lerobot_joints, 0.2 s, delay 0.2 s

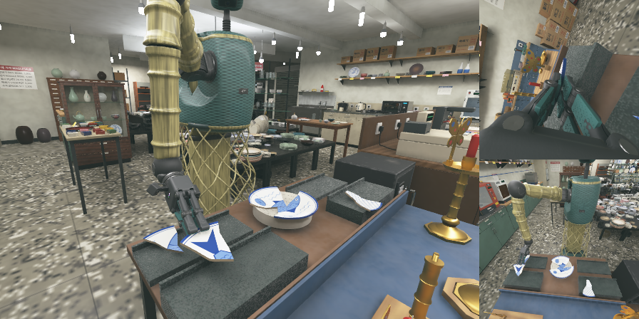R joints 112 32 -15 110 -30 69 -95, 708 -557 911, 92 -9 -39, -40 -7 -92, 6. Torso joints 800. Base. Camera 1130 -772 1213, -75 61 -28, 63 78 2
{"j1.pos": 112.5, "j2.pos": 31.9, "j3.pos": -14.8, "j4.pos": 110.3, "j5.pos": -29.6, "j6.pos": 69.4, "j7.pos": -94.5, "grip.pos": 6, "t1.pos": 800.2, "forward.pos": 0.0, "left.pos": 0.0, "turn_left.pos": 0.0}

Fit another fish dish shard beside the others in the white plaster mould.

{"j1.pos": 112.3, "j2.pos": 29.4, "j3.pos": -19.2, "j4.pos": 110.1, "j5.pos": -56.3, "j6.pos": 73.9, "j7.pos": -92.3, "grip.pos": 0, "t1.pos": 799.8, "forward.pos": 0.0, "left.pos": 0.0, "turn_left.pos": 0.0}
